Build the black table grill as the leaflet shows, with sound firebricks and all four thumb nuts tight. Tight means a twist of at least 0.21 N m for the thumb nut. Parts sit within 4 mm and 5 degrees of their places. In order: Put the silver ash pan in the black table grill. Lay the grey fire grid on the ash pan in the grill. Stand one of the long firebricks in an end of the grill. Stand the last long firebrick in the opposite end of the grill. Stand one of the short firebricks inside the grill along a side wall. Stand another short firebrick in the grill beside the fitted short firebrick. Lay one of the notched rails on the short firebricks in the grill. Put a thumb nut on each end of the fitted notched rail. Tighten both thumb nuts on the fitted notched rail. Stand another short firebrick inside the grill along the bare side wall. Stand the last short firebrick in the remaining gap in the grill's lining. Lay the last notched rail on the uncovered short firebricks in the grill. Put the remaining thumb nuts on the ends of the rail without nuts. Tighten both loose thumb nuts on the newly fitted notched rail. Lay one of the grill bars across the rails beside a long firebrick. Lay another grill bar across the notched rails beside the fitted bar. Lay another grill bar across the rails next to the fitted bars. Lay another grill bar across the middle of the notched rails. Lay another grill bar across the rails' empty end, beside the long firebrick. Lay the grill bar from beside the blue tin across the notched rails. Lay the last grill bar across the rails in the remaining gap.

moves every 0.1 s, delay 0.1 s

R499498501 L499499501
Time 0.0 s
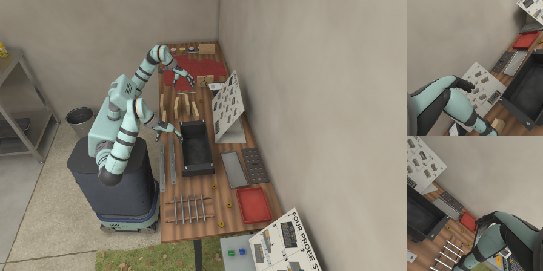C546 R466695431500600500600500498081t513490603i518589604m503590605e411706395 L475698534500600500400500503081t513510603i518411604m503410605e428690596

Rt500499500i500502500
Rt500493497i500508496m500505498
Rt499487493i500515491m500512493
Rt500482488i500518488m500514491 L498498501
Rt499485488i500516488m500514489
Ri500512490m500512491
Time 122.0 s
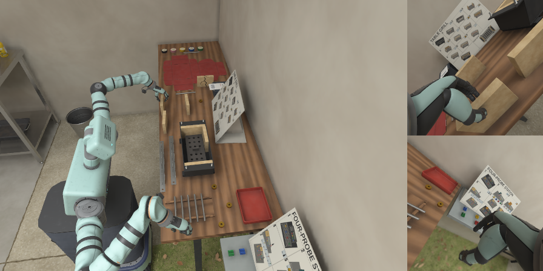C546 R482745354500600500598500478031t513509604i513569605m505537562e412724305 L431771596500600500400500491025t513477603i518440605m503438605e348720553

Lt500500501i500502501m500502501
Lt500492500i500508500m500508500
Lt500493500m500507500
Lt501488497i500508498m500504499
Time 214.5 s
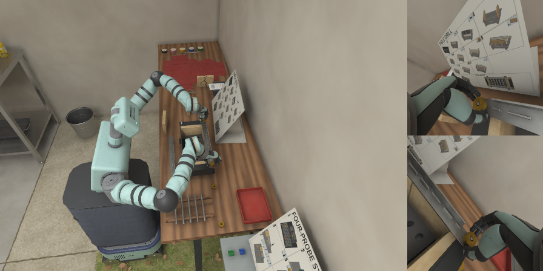C546 R513759450500600500597500525030t512518604i520561605m506560605e466717373 L502759533500600500447500415030t513482605i520440605m505440605e435708566

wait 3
R499499499
hold
hold
Rt500504500i500497500m500498501 Lt500497500i500503500m500502500
Rt500507500i500495500m500496501 Lt500495500i500505500m500504500
R499498500i500495500m500495500 Li500505500m500504500
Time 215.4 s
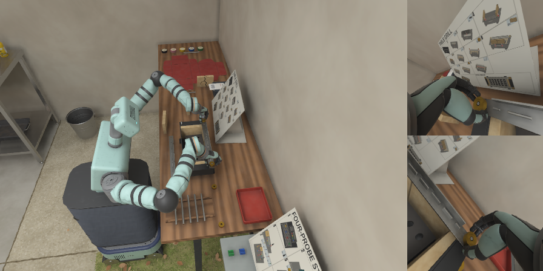C546 R513759449500600500597500524029t513519605i520561605m506560605e466717372 L502759533500600500446500416029t513481605i520440605m505440605e435708566

Rt500501500i500494500m500494500 Lt499500500i500505500m500504500
Rt500500499i500499499m500494499 Li500501500m500505500
Rt501512497i500495499m499496498 Lt499499499i500502499m500500501
Rt503530489i498488496m499489495 Lt501481495i499508498m500506498
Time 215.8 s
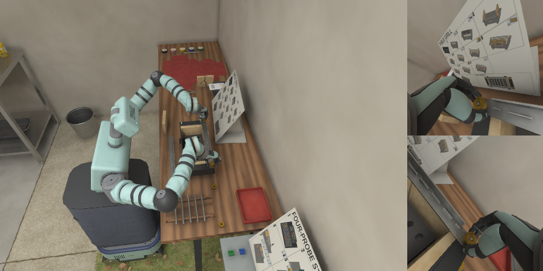C546 R513759450500600500597500524023t513520605i520556606m506555606e466717373 L502759534500600500446500416024t513480605i520444606m505444605e435708566

Rt505542479i497482493m499484491 Lt504467487i498516495m499512494
R499498499500501499500t505541479i497481493m499482491 L499498500500501500500t504467486i498516494m499514493
R500498499500508499500t505542475i497479491m499480489 L499498500500508500500i497517494m499514493
R500498499500515500500 L499498500500515500500t503466484i497519493m500516493
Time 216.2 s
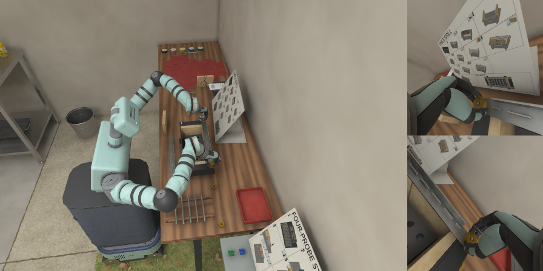C546 R513759450500600500597500524019t513524605i519555605m506555605e466717373 L502759533500600500446500416019t514477604i520445605m505445605e435708566

R500498499500519500500 L499498500500518500500t502463481i497521492m500518492
R501498498500519500500t507541476i499478491m503483492 L499498500500519500500t502460477i497523490m499519490
R501498498500519500500 L500498499500519500500
R501498497500520500500 L500498498500519500500m497518490
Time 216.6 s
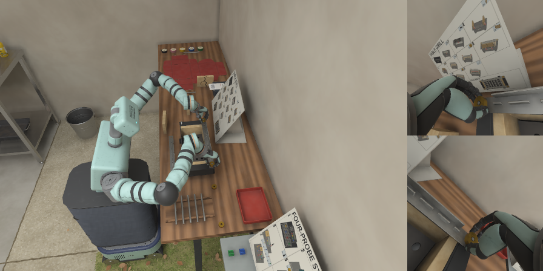C546 R513759450500600500600500499016t510525604i519555605m499551604e467713378 L501759534500600500427500432018t519477604i522446605m507446605e432712572

R501498499500520499500 L500498497499520500500t498459477
R501497499499520499500 L500498497499520500500
R501497498500519500500t512540476m505484491 L500498497500520499500
R501497498500519500500 L500498496500520499500t495459477m496517491
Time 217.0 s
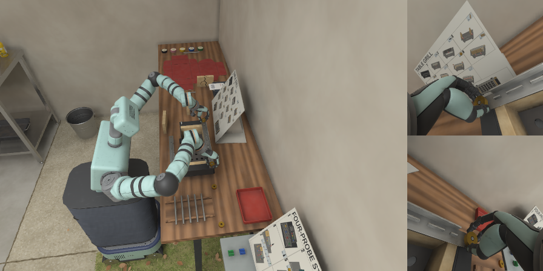C546 R513759450500600500595500470013t506526603i525552604m499551604e466708385 L502759534500600500411500455018t521477604i522446605m508447605e428717577

R501497498500520500500t515540476i492481491m505483490 L499498496500520500500
R501497498500520499500t513538478i492484493m505485492 L499498497500520500500t492460477
R501497498500519499500 L499498500500520500500t491466479m503517490
R501497499500518500500 L500497501500518500500t490469481m505518490
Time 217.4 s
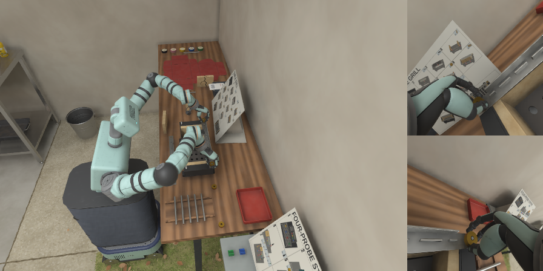C546 R513759449500600500583500444011t504528603i526552604m503551604e465703394 L502759533500600500401500483008t523469602i522448605m499449604e424720581

R501496501499511500500 L500497501499511500500t488470482m504519489
R501496502 Lt495470481i495518492m500519490
R501496502500501499500 Lt496470481i496516493m500522489
Rm497485491 L497498506500500500500t496476484
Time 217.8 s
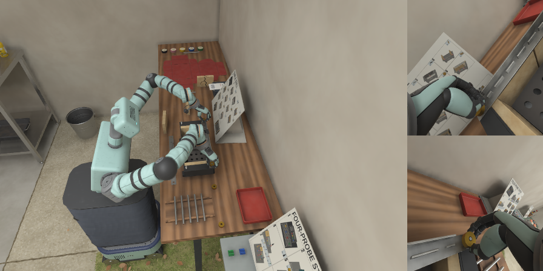C546 R513760449500600500572500431010t502528602i523552604m508550603e464700399 L502759532500600500400500501000t523459599i519454603m506446605e423722582

R499496504t517535479i495481492m496484492 Lt497480487i500519492
Rt513520487 Lt497480486i498521491m499520490
Rt514520488i497486494 Lt498480487
Rt512510495i500492496m499491496 L493499505t496490494i499513494m501512493
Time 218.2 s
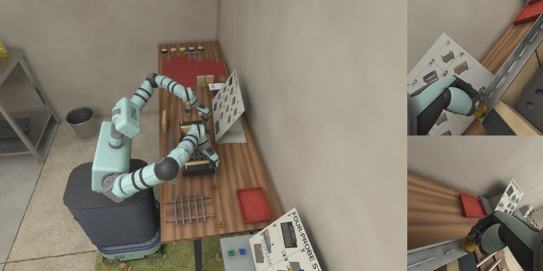C546 R515760448500600500572500431000t502546596i518546603m505547602e464700398 L503759532500600500400500502000t523455598i518452605m504451604e422722583

Rt508489505i501505500m499503500 Lt492511504i500499499m500499499
Rt506472509i500514502m500512502 Lt490526506i501488500m500490500
Rt507469509i501516503m500512502 Lt489530507i501488501m500488501
Rt508464509i500513502m500509501 Lt487534507i500490501m499490501
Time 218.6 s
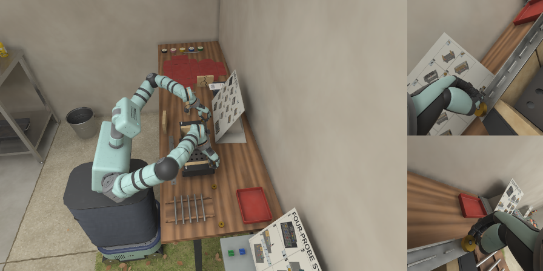C546 R514759448500600500572500431000t504547596i520550604m506552604e464700398 L503758532500600500400500501000t524456598i520449605m506446605e422722583

Rt509463507i500506501 Lt486535505
Rt512462505i499501500 Lt488522500m500499500
Rt517470501 Lt498501500m500501500
Rt505498500 Lt502492500
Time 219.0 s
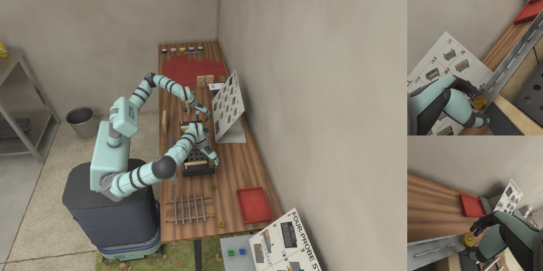C546 R513759450500600500572500431037t511512604i520562606m506561605e464700399 L501759534500600500400500501041t510492604i520439606m505437606e422722583

Rt498511500 Lt504489501m500501500
R497497497500500500500t496515501 Lt503493500
Rt496510500
Rt498505500
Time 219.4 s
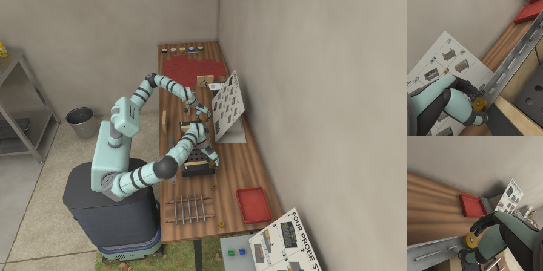C546 R513759449500600500572500431037t515512604i520561606m506561605e464700399 L502759534500600500400500501033t512484605i520439606m505438605e422722583

hold
hold
R499498499500498500500t500501500 L499498498500498500500
R498498499500489500500 L499498499500489500500
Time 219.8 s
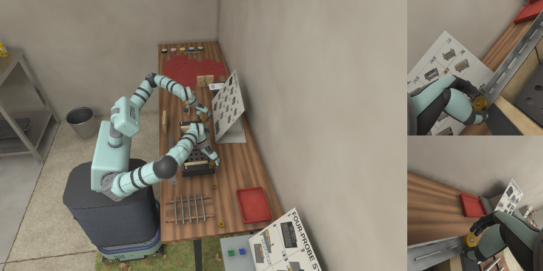C546 R513759450500600500572500431032t513517604i520561606m506561605e464700399 L502759534500600500400500501031t513483605i520439606m505438605e422722583

R498499499500479500500 L499498499500479500500
R499499498501468500500 L499498498500468500500e515486485
R500499498501460500500 L499498498501460500500
R500499498500457500500 L499498498501456500500
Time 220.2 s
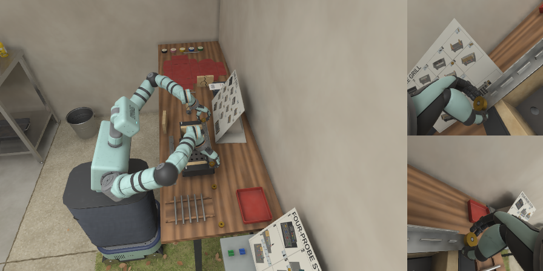C546 R513759450500600500590500456031t513517604i520561606m506561605e466705390 L502759534500600499404500470031t513482605i520439606m505438605e425719580

R499499498500458500500 L499498498501457500500
R499498499501466500500 L499498499501466500500
R499498500501477500500 L499498500501477500500
R498498500500489500500 L498498501501489500500
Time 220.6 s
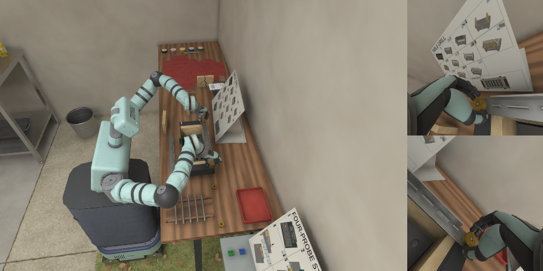C546 R513759449500600500599500514031t513517604i520561606m506561605e467715375 L502759533500600499438500421031t513482605i520439606m505438605e434710569

R498498500500497500500
hold
R499499500t500503500i500496500m500498500 L499499500500500500500t500498500i500503500m500503500
Rt500505500i500494500m500495500 Lt500495500i500506500m500506500
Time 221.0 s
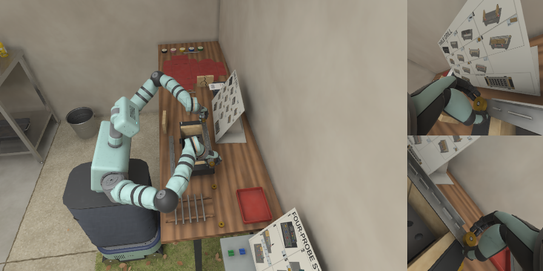C546 R513759449500600500597500524031t513517604i520561606m506561605e466717372 L502759534500600500446500416031t513482605i520439606m505438605e435708566

Ri500494500
Rt500505500i500494500m500495500 Lt500495500i500506500m500506500
Rt500499500i500499499m500495500 Lt500498500i500501500m500501500
Ri500499499m500495500 Lt501484495i499509497m500508496
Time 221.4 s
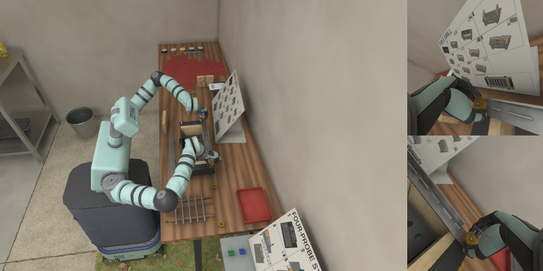C546 R513759449500600500597500524024t513520605i520557606m505556605e466717372 L502759534500600500446500416023t513479605i520444606m505443606e435708566

Rt500509498i499493498m500497499 Lt503469487i498516494m499515493
Rt502526491i498485496m499491495 Lt505459477i497522491m499521489
R498498500500501500500t503534486i498481494m499487493 L498497500500501500500
R499498500500508500500 L498497500500508500500t505460477i495521491m500522489
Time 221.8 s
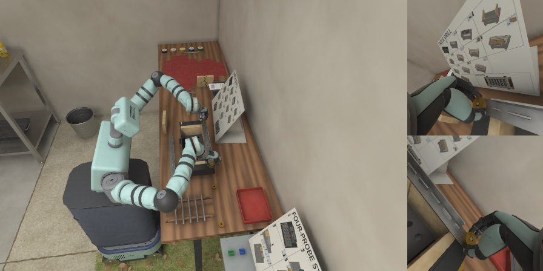C546 R513759449500600500597500524021t513521604i520555605m505554605e466717372 L502759533500600500446500416018t513476604i521447605m504445605e435708566

R499498500500515500500t503531487 L499497500500515500500m503518491
R499498500500518500500t504533485i496482493m500487494 L499498501500518500500t504462478i494522490
R499498500500519500500t506536482i495480492m500486493 L499498501500519500500i499525489
R499498500500519500500t508539479i494478491m499484492 L499497501500519500500
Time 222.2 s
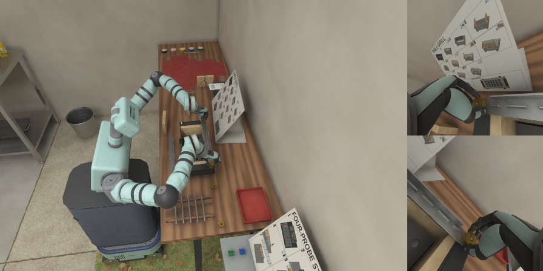C546 R513759449500600500600500506018t511523604i522554605m505553604e467714376 L502759533500600500431500427015t515474604i518445605m499449604e433711570

R499498500500519500500t508535483i495480492m499485493 L500497501500519500500
R499498500499519500500t510534483 L500497501499519499500t501463478i491518492
R500498499499519500500t511534483 L501497501499519499500
R500498499500519500500t513538479i493479490m499482491 L501497501500520500500
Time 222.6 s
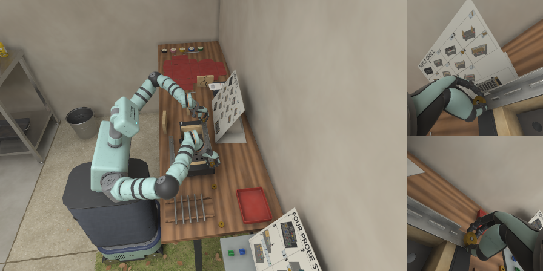C546 R513759450500600500597500477016t507525603i524553605m505553604e467709384 L501759533500600500414500449011t521472603i524447605m499450604e429716576

R500498500500519500500t514539477i493477489m498482490 L501497500500520500500t497465480i496526489m505514492
R499498500500519500500t516539477 L501497498500519500500t494466480i499528488m504512493
R499497500500519500500i499477490 L501497497499519500500
R499497500500518500500 L502496494499520500500t487467480i497527488
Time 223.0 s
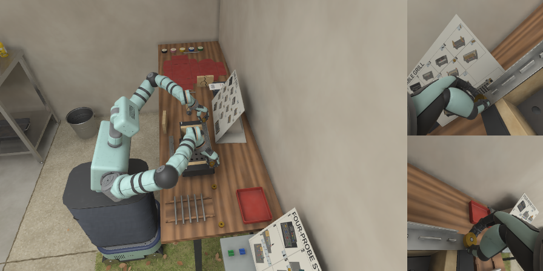C546 R513759449500600500586500450015t504525603i519553605m509553604e466704391 L501760535500600501403500476010t529471602i519443606m504454603e424720581

R499497500500517500500t520539477m495481490 L501496494500519499500m502507494
R499497500500511500500 L500496495500512499500t485468481m502506496
Rt523538477i494479490m495480489
R499497500501501500500 Lt483469481m501508494
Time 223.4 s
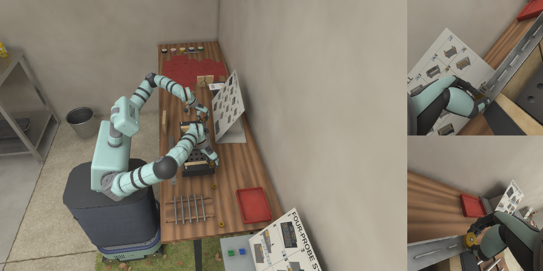C546 R513759449500600499573499431013t502527602i522551605m507553604e465701398 L501760535501600500400501499007t531469601i518443606m503455603e422723583

Rt524539476 L499496495
Rt518533484i495483492m499487493 L499496495499502501500t488473486i499522491m501508495
Rt507511497i497494498m500496498 Lt496491497i500507498m500503498
Rt499499500i499500500m501501500 Lt500501500i500499500m499500500
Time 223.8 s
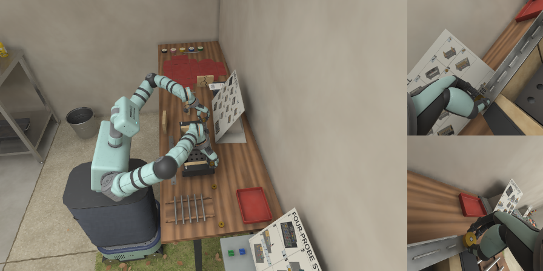C546 R513759449500600500572500431012t504526602i523551605m505551604e464701398 L502760535500600501400500499008t530469601i518444605m503453603e422723583

Rt500498500i499501500m501502500 Lt500501500m500499500
Rt501498500i500501500m501502500 Lt499502500i500499500m500498500
Rt502498500i500502500m501502500 Lt499502500i500498500m500498500
Rt503494501i500506500m500505500 Lt497508501i500495500m500493500
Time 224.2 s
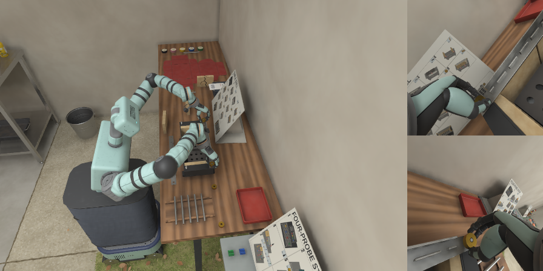C546 R513759450500600500572500430018t501523602i523553605m506555604e464700399 L502759534500600500400500500013t531471602i517441606m502451604e422722583

Rt508492501i499508499m500509500 Lt493512502i502492500m500489501
Rt510493502i498506500 Lt488510503i502495500m503488501
Rt507498501m500503501 Lt488506502i502499500m503490501
R499499499500498500500t504501501m500498501 Lt489501501i501503500m503497501
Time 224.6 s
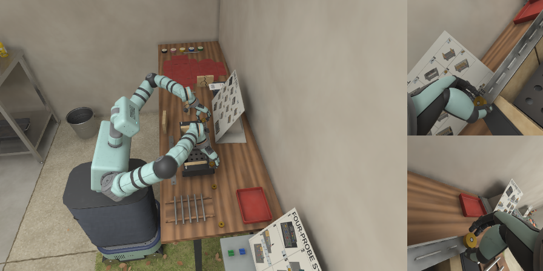C546 R513759450500600500572500430032t508517604i522560605m506563604e464700399 L502759534500600500400500501031t525481603i519435606m502441604e422722583

R499499499500489500500i499500500 Lt493500500i501504499m501501500
R499499499500478500500 Li500503500
R499498498500468500500 Lt498500500i500502500m500502500
R499498498500460500500
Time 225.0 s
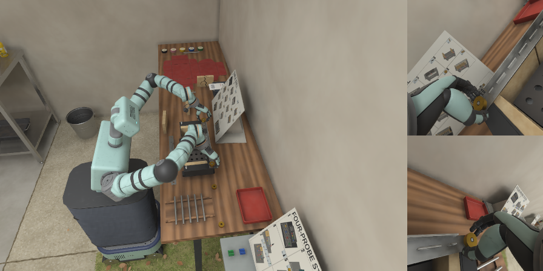C546 R513759450500600500583500444031t512517605i520561605m506561605e465703394 L502759534500600500400500501032t514482604i520438605m505438605e422722583

R499499499501457500500
R499499499501458501500
R499498498500466500500
R499498499501477500500
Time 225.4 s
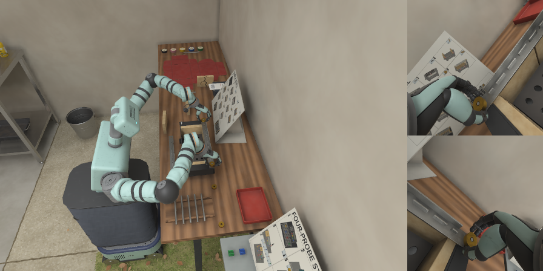C546 R513759450500600499600500503031t512517605i520561605m506561605e467713377 L502759533500600500400500501031t513483604i520439606m505439605e422722583

R499499500501489500500
hold
hold
Rt501503500i500498500m500497500
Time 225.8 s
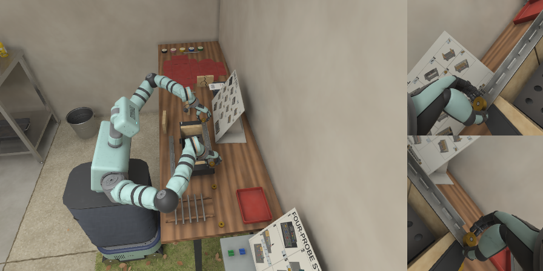C546 R513759450501600500597500524031t512517605i520561605m506561605e466717372 L502759534500600500400500501031t513483604i520439606m505439605e422722583

Rt501505500i500495500m500494500
hold
Rt500500499i500495500m500494500
R499498499t500499500i500495500m500494500
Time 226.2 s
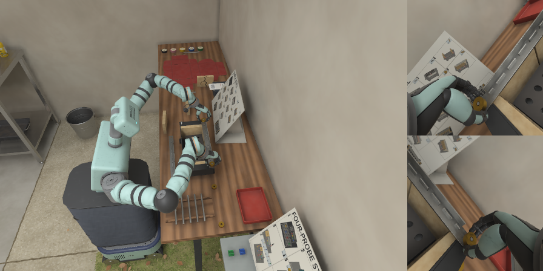C546 R513759450500600500597500524024t513520605i520557605m506556606e466717372 L502759533500600500400500501031t513483604i520439606m505439605e422722583

Ri500497500m500499500
Rt502518496i499493498m499493497
Rt504535487i498487495m499486493
R498498499500501500500t506544476i497480491m498480488
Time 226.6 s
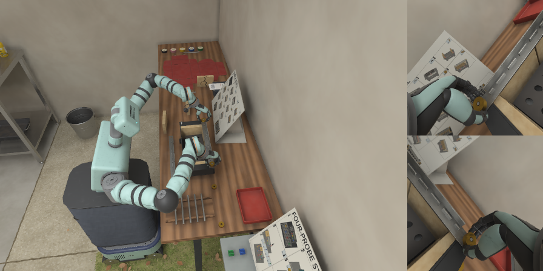C546 R513759450500600500597500524021t513520605i520554605m505554605e466717372 L502759534500600500400500501031t513483604i520439606m505439605e422722583

R499498500500508500500t506542477
R499498500500515500500t507541477i496478491m497478488
R498497501500518500500t511539478
R498497501500519500500t513539478
